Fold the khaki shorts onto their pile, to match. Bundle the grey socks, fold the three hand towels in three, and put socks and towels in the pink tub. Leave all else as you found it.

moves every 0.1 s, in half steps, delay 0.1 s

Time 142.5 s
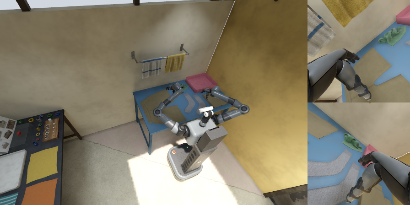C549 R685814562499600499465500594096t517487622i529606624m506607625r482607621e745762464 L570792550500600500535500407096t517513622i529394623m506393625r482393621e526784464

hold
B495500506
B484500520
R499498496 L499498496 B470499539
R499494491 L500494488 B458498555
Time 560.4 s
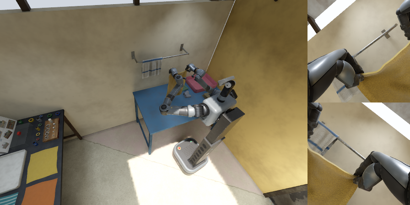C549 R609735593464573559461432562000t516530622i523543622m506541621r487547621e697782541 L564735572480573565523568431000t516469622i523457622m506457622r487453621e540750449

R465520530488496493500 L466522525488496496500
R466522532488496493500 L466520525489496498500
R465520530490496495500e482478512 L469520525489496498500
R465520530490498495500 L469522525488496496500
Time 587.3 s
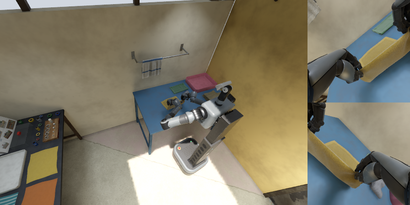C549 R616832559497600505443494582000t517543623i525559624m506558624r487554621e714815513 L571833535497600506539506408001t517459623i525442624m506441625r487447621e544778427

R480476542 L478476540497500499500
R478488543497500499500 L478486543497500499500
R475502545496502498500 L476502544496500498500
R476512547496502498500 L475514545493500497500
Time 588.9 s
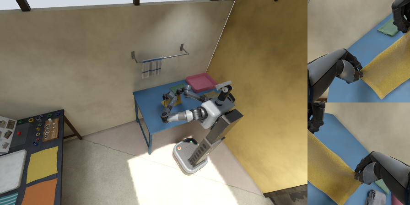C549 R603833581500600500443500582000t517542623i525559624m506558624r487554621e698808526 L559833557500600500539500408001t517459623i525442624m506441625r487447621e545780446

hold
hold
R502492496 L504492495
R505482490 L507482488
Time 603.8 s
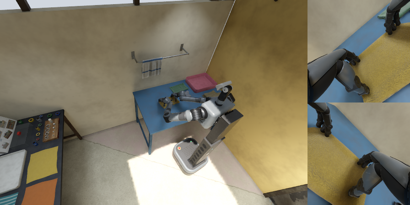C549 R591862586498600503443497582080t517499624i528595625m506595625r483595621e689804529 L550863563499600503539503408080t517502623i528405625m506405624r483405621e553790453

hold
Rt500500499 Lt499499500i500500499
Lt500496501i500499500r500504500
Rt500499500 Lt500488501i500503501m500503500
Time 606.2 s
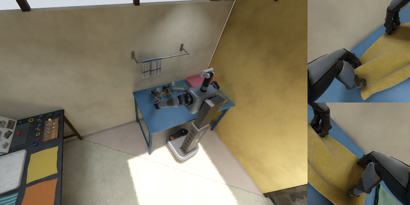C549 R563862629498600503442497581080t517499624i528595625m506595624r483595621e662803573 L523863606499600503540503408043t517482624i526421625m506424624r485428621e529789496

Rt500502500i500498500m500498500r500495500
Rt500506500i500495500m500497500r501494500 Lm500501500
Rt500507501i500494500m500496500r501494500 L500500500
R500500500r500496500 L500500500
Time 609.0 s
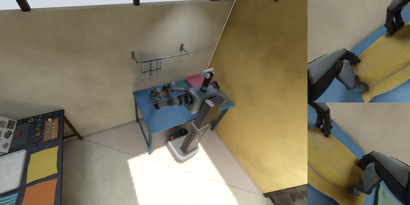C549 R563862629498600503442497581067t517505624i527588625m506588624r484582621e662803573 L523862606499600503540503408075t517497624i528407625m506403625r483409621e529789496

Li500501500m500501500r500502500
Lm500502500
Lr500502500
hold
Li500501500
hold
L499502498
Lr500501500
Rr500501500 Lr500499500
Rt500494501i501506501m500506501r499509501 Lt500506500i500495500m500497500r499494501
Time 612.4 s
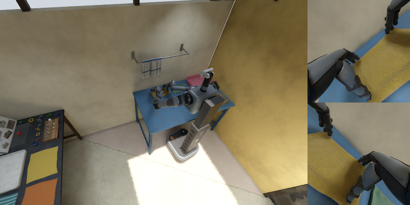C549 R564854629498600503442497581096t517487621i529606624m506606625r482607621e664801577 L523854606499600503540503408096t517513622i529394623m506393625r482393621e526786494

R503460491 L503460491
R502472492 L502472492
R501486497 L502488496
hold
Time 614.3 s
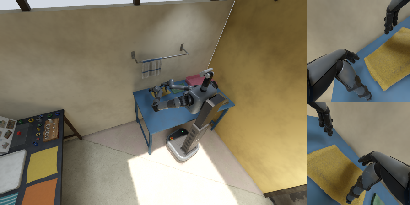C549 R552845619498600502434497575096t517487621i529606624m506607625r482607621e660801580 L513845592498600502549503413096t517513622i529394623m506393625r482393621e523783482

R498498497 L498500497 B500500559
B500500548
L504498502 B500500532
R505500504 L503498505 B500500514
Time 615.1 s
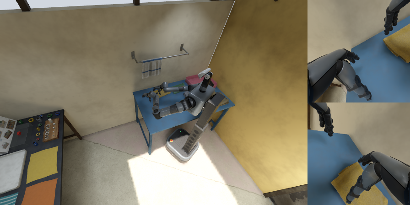C549 R529844600498600502422497563096t517487621i529606624m506607625r482607621e640801581 L497845567498600502563503423096t517513622i529394623m506393625r482393621e526783458

hold
hold
hold
R501498502t500504501m500499499 L501498502t500497501i500502501m500501500
R501490502503502505500t500510502i499495501m500494499r501494500 L498490504504504502500t500488502i499511502m500506500r501506500
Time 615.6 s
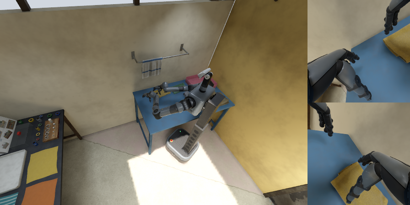C549 R529844600498600502422497563096t517487622i529606624m506607625r482607621e641801581 L497845567498600502563503423096t517513622i529394623m506393625r482393621e526783459

R501482502508504509500t500515502i499489501m500488500r501489500 L495480508510508505500t500482502i498516502m500512500r501512500
R504472502513506513500i499489501m500487500r501490499 L492470510517512508500i499513500m500512500r501512500
R504462502517506515500i499488500m500487500r501490499 L490462514521514510500t500490500i499509499m500512500r501511500
R504460502518508517500i499489500m500488500r501489500 L487458516522516512500t500490500i499509500m500512500r501512500
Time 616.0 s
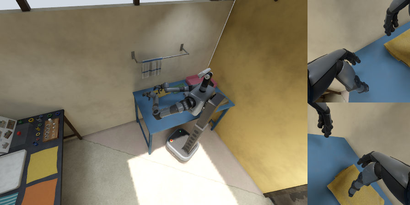C549 R530840601490599509425486565077t517501624i528594625m506594624r483596621e643802581 L495840570494599512557513419071t517496624i528410625m506405625r483405621e526782456

R502460503516508518500i499489500m500488500r501488500 L488458518523516514500t500488500i499512500m500512500r501512500
R503462505516508518500t500502498i499489500m500488500r501488500 L487460516523516514500t500489500i499512500m500512500r501512500
R503462505519508519500t500508499i499490500m500494500r501488500 L487460516522518512500t500501500i500500499m500501500r501507500
R503462505519508519500t500510500i500495500m500495500r500495500 L487460516524518511500t500491498i500504499m500503499r501507500
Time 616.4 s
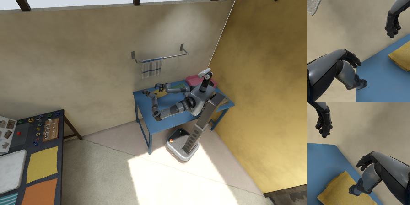C549 R530830602478595523432468566059t517505624i527580625m506579625r484581621e647804580 L492831574487595529545532416045t517484624i526423625m506419625r484420621e526782452

R503462505518508517500t499511500i500496500m500497500r500496500 L488460518524516511500t500501500i500502500m500503500r500502500
R501460504518506517500t500503500i500496500e509500503 L488460518522516512500t500497500m500505500r500503500
R502464503516506518500t501515498i499489498m500494499e508500505 L488462518522516512500m500505500
R502470503514506515500t500502500i500500499m500499500 L490470514518514510500t500489498i500505499m500502499
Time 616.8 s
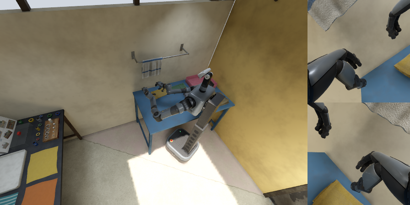C549 R530821604467587537441450564044t517515624i526574625m506576624r485576621e649805580 L489821578484587547530550419042t517482624i526425625m506422625r485424621e527783451

R502480503511506510500t500508499i500498500m500498500 L492478510513508506500t501477495i499512498m500505499
R501490502t499497501i501506501m500502501 L496486505507504503500t500502500i500499500m500501500
R500498500501500502500 Lm500500501
L499500498
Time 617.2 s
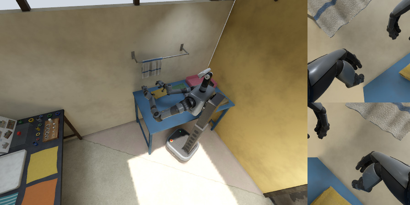C549 R530818604463582543447443562037t517521623i526573625m506574625r485576621e650805580 L487817581484582555523557421027t517472622i526430624m506426624r485425621e527783451

R500500500i500501500
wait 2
R501500502 L501500502
L502500503
R501500502
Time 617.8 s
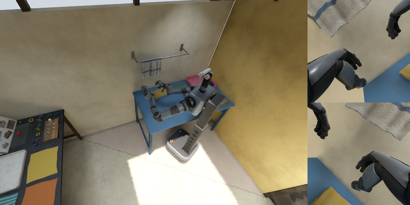C549 R530818605462582543447443562040t517519624i526575625m506575625r485576621e650805580 L487818581484582555523557421040t517481624i526425624m506425625r485425621e527783451

hold
hold
R500504500 L500504500
R500516500e500516500 L500518500e500518500
R500534500e500534500 L500534500e500536500
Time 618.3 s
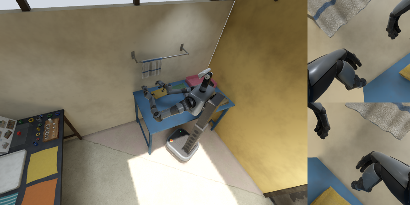C549 R530818605462582543447443562040t517519624i526575625m506575625r485576621e650805580 L487818581484582554523557421040t517481624i526425624m506425625r485425621e527784451

R500544500e500542500 L500544500e500544500
R498546501e500542500 L498544501e501544502
R500540500e500540500 L500540500e500540500
R502524499e498532501 L502524499e497528499
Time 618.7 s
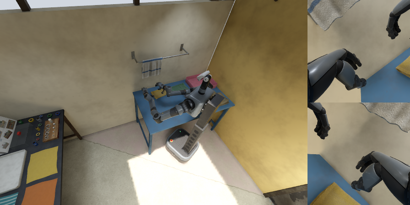C549 R530827605462582543447443562040t517519624i526575625m506575625r485576621e650814580 L487827581484582554523557421040t517481624i526425624m506425625r485425621e528792452

Le497512499
hold
L500498500
hold
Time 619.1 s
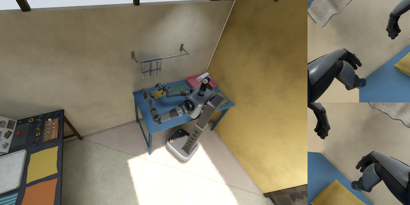C549 R530830605462582543447443562040t517519624i526575625m506575625r485576621e650818580 L487830581484582555523557421040t517481624i526425624m506425625r485425621e527796451

hold
R500494500505500504500 L499494503506500501500
R500488500510500508500 L499488506514500503500
R501480502515500512500 L497480507520500506500
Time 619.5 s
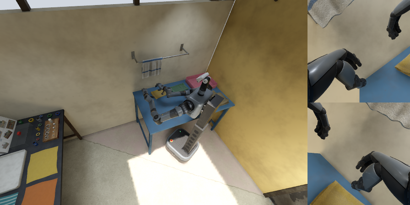C549 R530829605461580545448440561040t517519624i526575625m506575625r485576621e651818580 L487829581483580557523560423040t517481624i526425624m506425625r485425621e528797451

R499476503517500515500 L497476509523500506500
R499474503520500516500 L495474510524500508500
R499472503521500517500 L495474510526500507500
R501472504521500517500 L494474509526500507500
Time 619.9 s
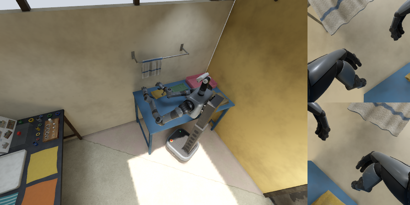C549 R530823606452568556455427552040t517519624i526575625m506575625r485576621e652818581 L486823584479568570519573435040t517481624i526425624m506425625r485425621e535807453

R501474504521500517500 L495472510527498509500
R498474504521500517500 L495474510527498509500
R498472504521500517500e497488514 L496474512526500507500
R498474504521500517500e496486517 L493476512526500507500
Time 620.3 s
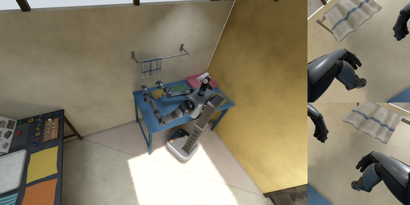C549 R529817607444552565466414539040t517519624i526575625m506575625r485576621e653817582 L485817587476551582515586451040t517481624i526425624m506425625r485425621e543816459

R499474503518500517500 L495476510526500507500
R501480504516500513500 L497480509520500506500
R499486503511500510500 L497484507514498503500
R498492501 L499492503507500503500
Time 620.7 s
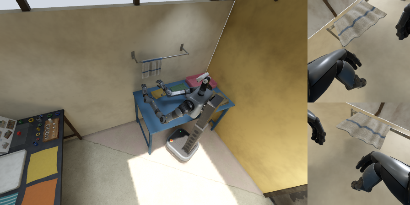C549 R529811608439536571476407527040t517519624i526575625m506575625r485576621e652814585 L484811589474536590510593466040t517481624i526425624m506425625r485425621e547819466

R500496500501500502500
L500498500500500500500
hold
hold
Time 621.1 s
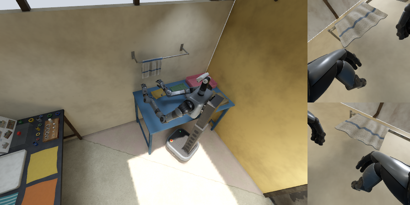C549 R529811608439534571478406526040t517519624i526575625m506575625r485576621e652814586 L484811590473534590510594468040t517481624i526425624m506425625r485425621e548819467

R502494499505500504500 L503496501507500503500
R502490496511500510500 L504490499515500505500
R504484495516500513500 L506484498520500506500
R505478492521500517500 L507478496526500507500
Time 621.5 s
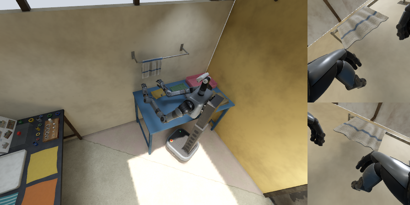C549 R529809607437527573482404521040t517519624i526575625m506575625r485576621e651814586 L484809590473527592508596475040t517481624i526425624m506425625r485425621e549820469

R505474490525500520500 L507474493529500508500
R505472490525500520500 L507474493529500508500e520506530
R505470490522500519500 L506472491530500509500
R506470487522500519500 L508470490530500509500
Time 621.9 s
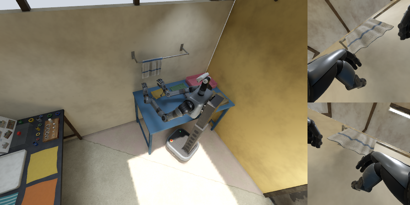C549 R530802605435505576497400503040t517519624i526575625m506575625r485576621e649812587 L486802588472505596502600496040t517481624i526425624m506425625r485425621e553822474

R505468485525500520500 L507468488529500508500
R505466482524500518500 L507466486529500508500
R507462481522500519500 L507464481530498509500
R509464480522500519500 L507464478529500508500
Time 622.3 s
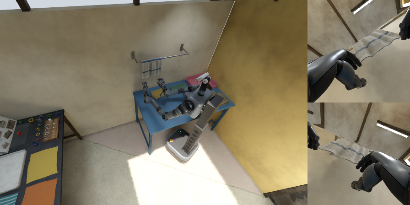C549 R531794602436482575512402486040t517519624i526575625m506575625r485576621e645809588 L488794585472481594495598518040t517481624i526425624m506425625r485425621e555821480

R505468482520500516500 L508468483523500506500
R504476488512500511500 L506478487515500505500e493494504
R503488493506500506500 L502488492508500502500e492496498
R501496497
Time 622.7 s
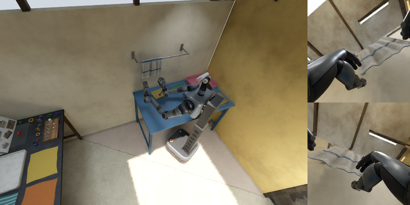C549 R533787598439466571522406475040t517519624i526575625m506575625r485576621e642807589 L489788582473466590491594533040t517482624i526425624m506425625r485425621e555820482

hold
hold
Li501492500m500492500r499491500
Li501485500m500484501r498483501
Li502483500m500483502r498483500
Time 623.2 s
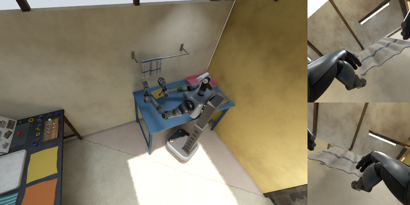C549 R533787598439466571522406474040t517519624i526575625m506575625r485576621e642807589 L489787581473466590491594533041t517482624i526423624m506423625r485423621e554820482

Li502483498m500483500r498483499
Li502483497m500482499r498483497
Li502483496m500482498r498483496
Li502485495m500482496r498483495
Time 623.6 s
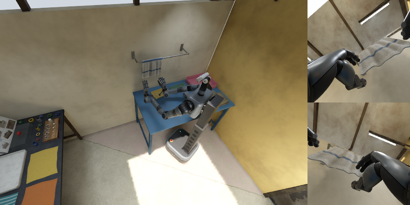C549 R533787598439466571522406474040t517519624i526575625m506575625r485576621e642807589 L489787581473466590491594533064t517482624i528401623m506401626r483400621e554820482

Li501488496m500483495r499488496
Li501491497m500486496r499491497
Li501494498m500491497r499494498
Li501494497m500493498r499495498
